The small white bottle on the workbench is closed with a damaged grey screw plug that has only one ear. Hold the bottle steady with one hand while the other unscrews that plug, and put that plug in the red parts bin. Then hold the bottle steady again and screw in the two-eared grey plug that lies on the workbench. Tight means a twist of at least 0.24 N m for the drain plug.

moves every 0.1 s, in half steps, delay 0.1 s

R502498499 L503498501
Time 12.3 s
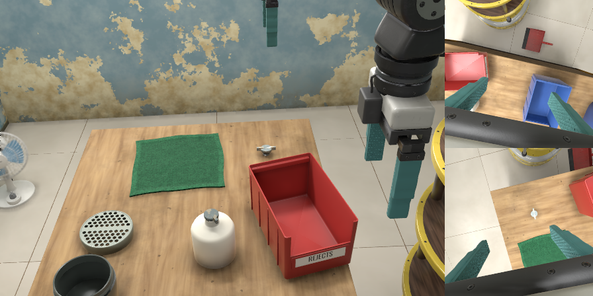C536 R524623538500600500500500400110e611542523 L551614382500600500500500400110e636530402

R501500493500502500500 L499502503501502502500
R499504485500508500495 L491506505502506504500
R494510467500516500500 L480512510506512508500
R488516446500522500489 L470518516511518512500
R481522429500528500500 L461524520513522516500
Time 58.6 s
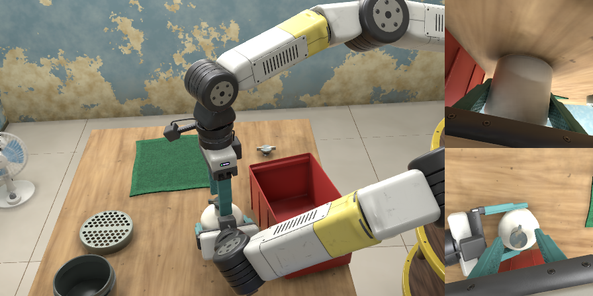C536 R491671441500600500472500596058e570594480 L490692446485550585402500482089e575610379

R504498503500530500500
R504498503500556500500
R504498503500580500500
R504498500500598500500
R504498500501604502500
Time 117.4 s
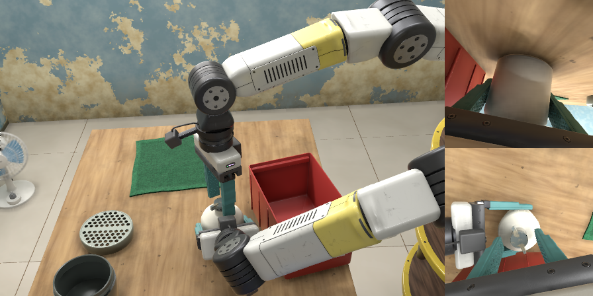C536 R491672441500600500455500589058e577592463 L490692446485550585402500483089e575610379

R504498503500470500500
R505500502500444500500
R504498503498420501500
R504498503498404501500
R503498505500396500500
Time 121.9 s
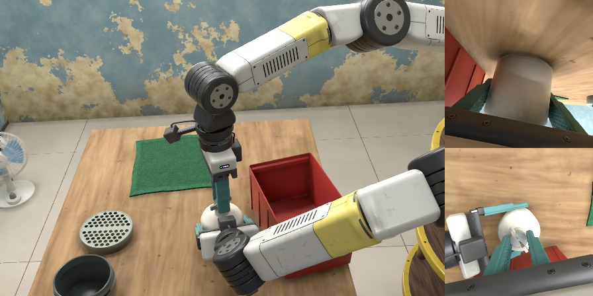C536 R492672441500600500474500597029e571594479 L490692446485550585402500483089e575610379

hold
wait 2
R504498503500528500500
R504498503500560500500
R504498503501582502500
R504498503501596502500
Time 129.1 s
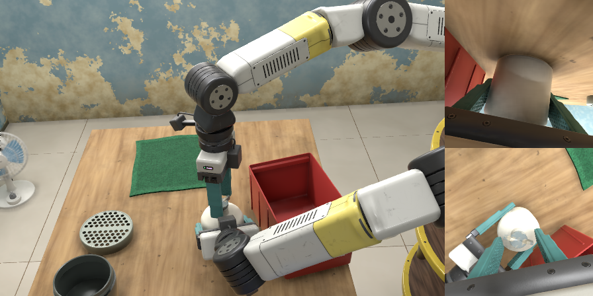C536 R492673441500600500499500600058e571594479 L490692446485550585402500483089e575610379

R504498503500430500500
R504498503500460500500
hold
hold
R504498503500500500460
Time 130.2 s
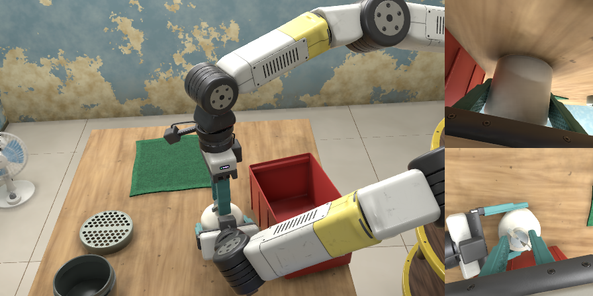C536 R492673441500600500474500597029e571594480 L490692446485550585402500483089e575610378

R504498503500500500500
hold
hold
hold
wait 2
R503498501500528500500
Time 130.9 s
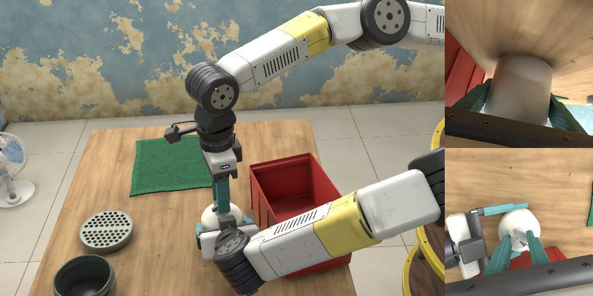C536 R492673441500600500474500597029e571594480 L490692446485550585402500483089e575610378

R503498501500560500500
R504498503500584500500
R504498503500598500500
R504498503500602500500
R504498503501604502500
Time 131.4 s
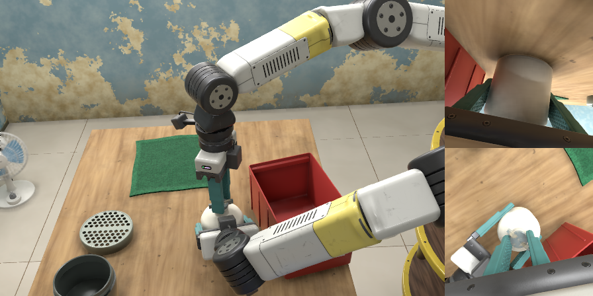C536 R491673441500600500558500582029e571593478 L490692446485550585402500483089e575610379

R504498503501606502500
R504498503500606500500
R504498503500604500500
R504498503500604500500
R504498503500604500500
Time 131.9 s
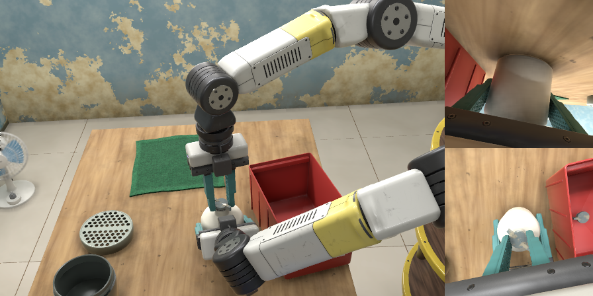C536 R491673441500600500600500496029e572592475 L490692446485550585402500483089e575610379

R504498503500604500500
R505498502500606500500
R505498502500606500500
R505498502500604500500
R505498502500604500500
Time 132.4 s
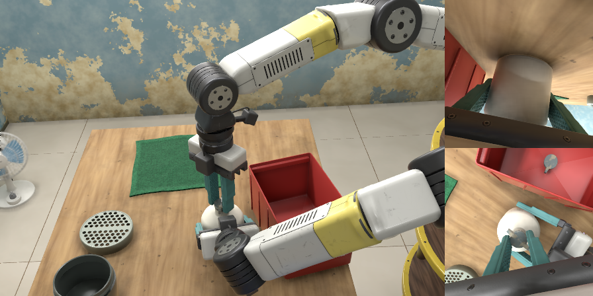C536 R491673441500600500560500420029e574591472 L491692446485550585402500483089e575610378

R505498502500606500500
R505498502499606498500
R505498502499604498500
R505498502500604500500
R505498502500604500500
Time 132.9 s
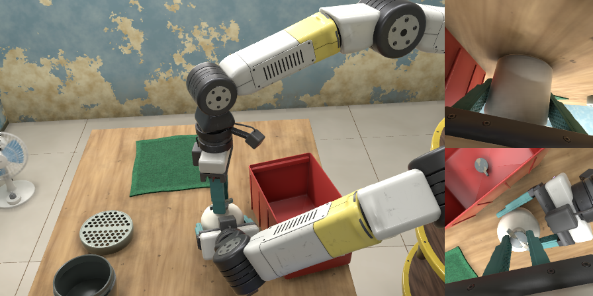C536 R491673441500600500465500406029e575591469 L491692446485550585402500483089e575610378

R505498502500604500500
R505498502500606500500
R505498502500606500500
R505498502498604501500
R505498502498604501500
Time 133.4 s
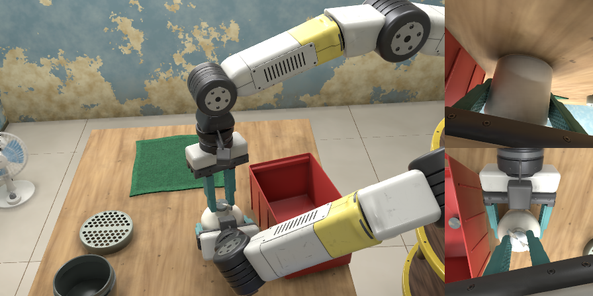C536 R491673441500600500403500478029e576591466 L491692446485550585402500483089e575610378

R505498502500606500500
R505498502499606498500
R504498503500604500500
R504498503500602500500
R503498501500590500500
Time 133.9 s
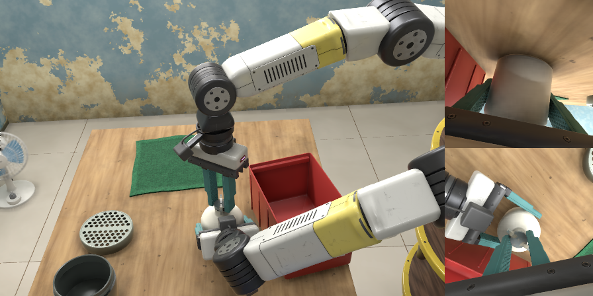C536 R491673441500600500434500575029e576592464 L490692446485550585402500483089e575610379

R504498503500570500529
R504498503500540500500
hold
hold
hold
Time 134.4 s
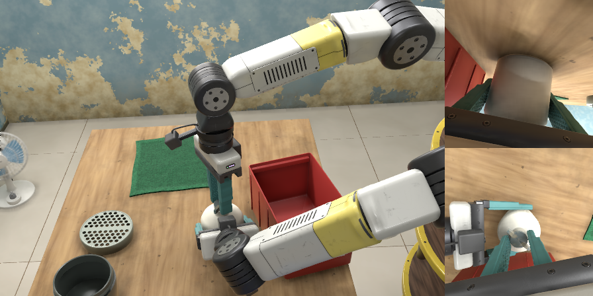C536 R491673441500600500455500589054e576593463 L490692446485550585402500483089e575610379

hold
R504500503500496500500
R504498503500474500500
R505498502498446501500
R505498502498422501500
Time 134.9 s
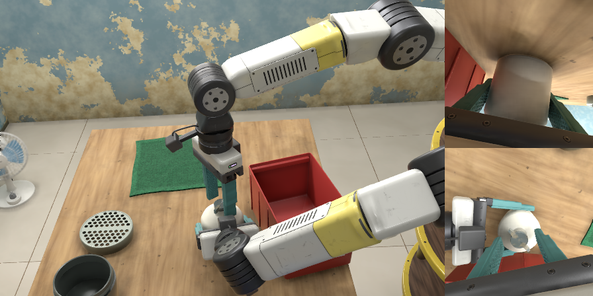C536 R492673440500600500431500573058e576592463 L490692446485550585402500483089e575610379

R503498505500408500500
R502498504500402500500
R504498503500400500500
R505498502500400500500
R504498503498402501500
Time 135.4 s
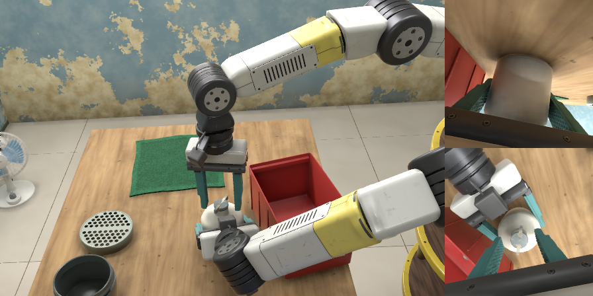C536 R492673441500600500400500497058e576592466 L490692446485550585402500483089e575610379

R504498503498402501500
R504498503500400500500
R504498503500400500500
R504500503500400500500
R504498503500400500500
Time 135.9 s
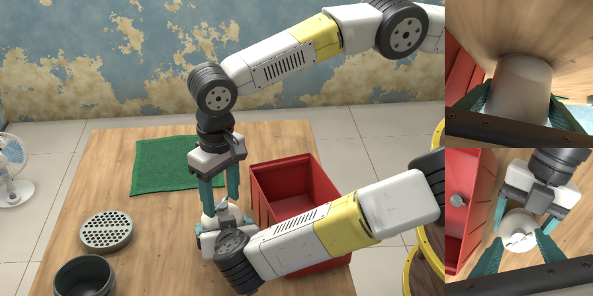C536 R491673441500600500443500418058e575591469 L490692446485550585402500483089e575610379

R504498503500400500500
R504498503500402500500
R504498503500402500500
R504498503500400500500
R504498503500402500500
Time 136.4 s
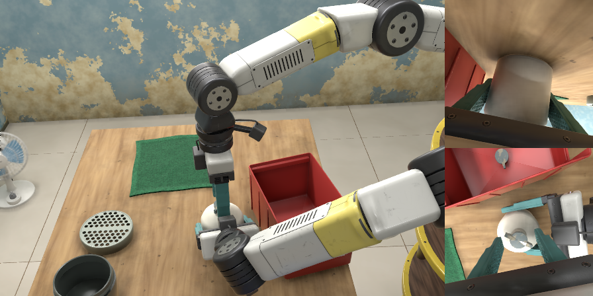C536 R491673441500600500534500406058e574592472 L490692446485550585402500483089e575610379

R504498503500416500500
R505500502500434500500
R505500502500462500500
R504498503
R504498503498498501500
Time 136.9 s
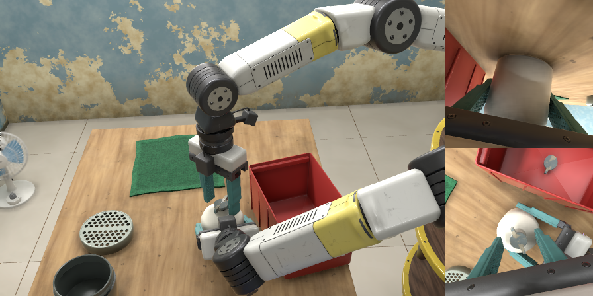C536 R492673441500600500575500434058e573592473 L490692446485550585402500483089e575610379

R504498503498500501466
hold
hold
hold
hold
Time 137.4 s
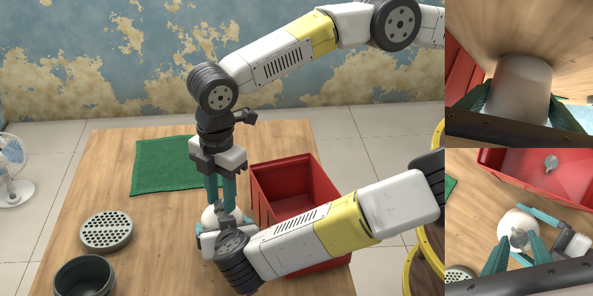C536 R491673441500600500575500434029e573591473 L490692446485550585402500483089e575610379

hold
hold
R504498500500500500493
hold
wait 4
R504498503500526500500
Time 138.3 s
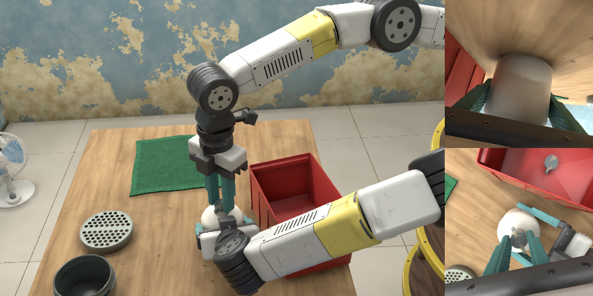C536 R492673441500600500573500432029e573591473 L491692446485550585402500483089e575610378

R504498503500556500500
R504498503500578500500
R504498503500590500500
R504498503500596500500
R504498503500598500500
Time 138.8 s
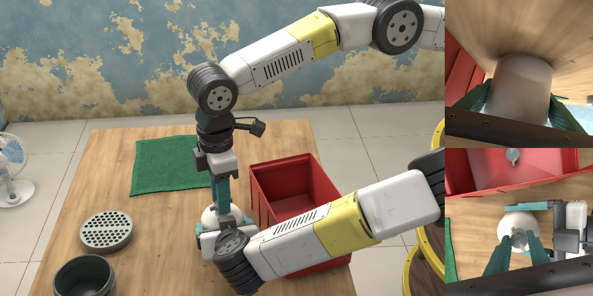C536 R491673441500600500503500400029e574591471 L490692446485550585402500483089e575610379

R504498503500598500500
R504498503500596500500
R504498503500596500500
R504498503500598500500
R504498503500598500500
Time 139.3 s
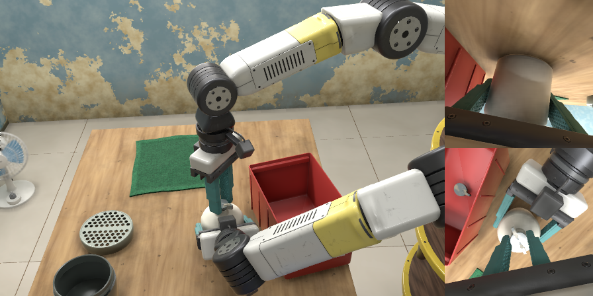C536 R491673441500600500422500438029e575591468 L490692446485550585402500483089e575610379

R505498502500598500500
R504498503500598500500
R504498503500596500500
R504498503500596500500
R505498502500596500500
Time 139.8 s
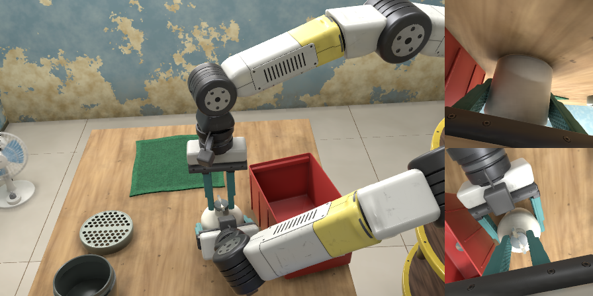C536 R491673441500600500403500524029e576592466 L491692446485550585402500483089e575610379

R505498502500584500500
R505498502500570500500
R504498503500556500500
R504498503500542500500
R504498503500526500500
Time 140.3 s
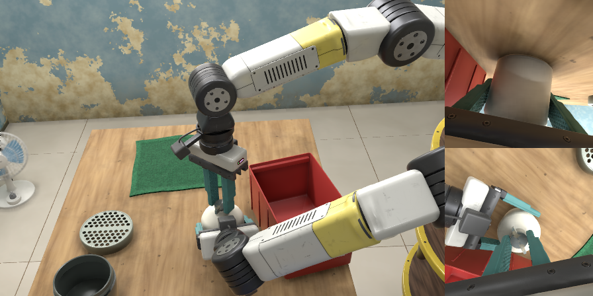C536 R491673440500600500428500570030e576592464 L491692446486550586401500484089e575611379

hold
hold
R505498504500502500529 L501498502500496500521
hold
hold
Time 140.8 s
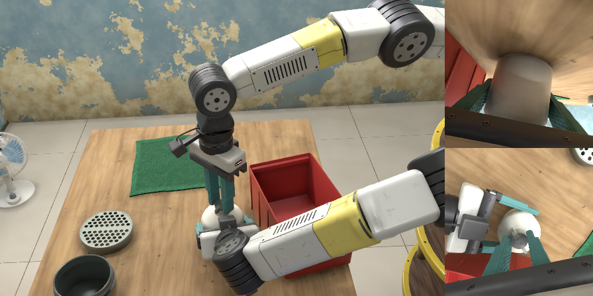C536 R491673441500600500429500571029e576592464 L491692446486550585401500484089e575610379

L500498500500498500500
L501498502
hold
L503496501
R505486502 L504490491
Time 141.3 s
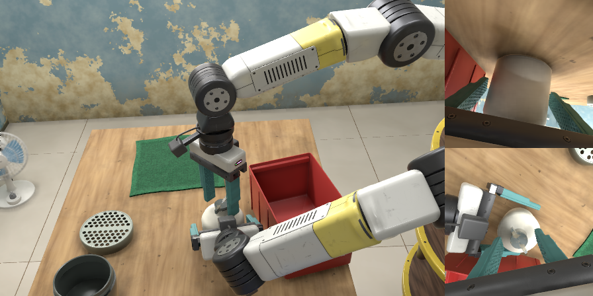C536 R491673441500600500430500571058e576592464 L490692446485550585401500483110e575610378

R505468502 L507482478
R509442504 L510466459
R517422507 L513452442
R528414510 L516438431
R536420513 L516430431
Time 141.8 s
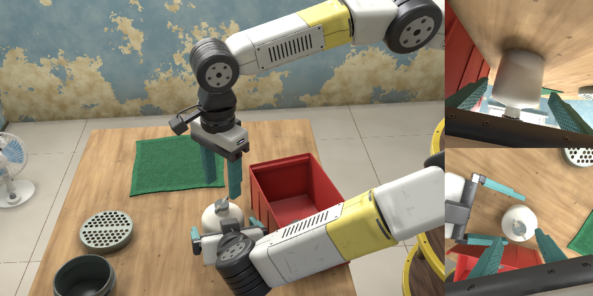C536 R495655442500600500430499571058e580582464 L493679431485550585402500482110e580603372

R531440513 L514424441e519460488
R521464510 L511428452
R512484505 L508446467
L505468479
L503484494
